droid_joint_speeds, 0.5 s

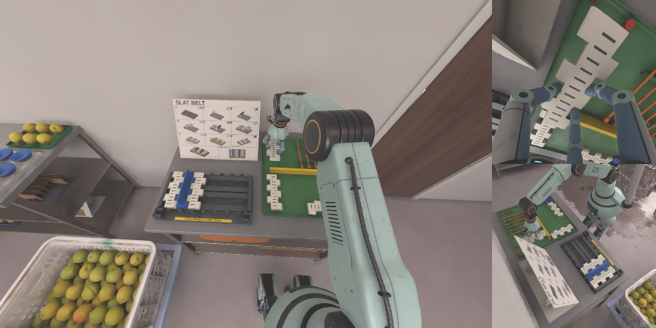R joints -8 50 60 -1 62 102, 626 89 886, 0 0 -100, -6 -100 0, 36, tips 0 -29 147, 21 14 145, -20 14 145. Torso joints 258. Base. Head 2 53. Camera 49 213 1498, 61 2 -80, 4 -100 0

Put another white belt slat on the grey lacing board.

[-0.21, -0.57, 0.97, -0.02, -0.41, 0.19, 0.85, 0.000, 0.000, 0.000, 0.002, -0.002, 0.001, -0.004, -0.002, 0.000, 0.000, 0.000, 0.000, 0.000, 0.00, 0.00]
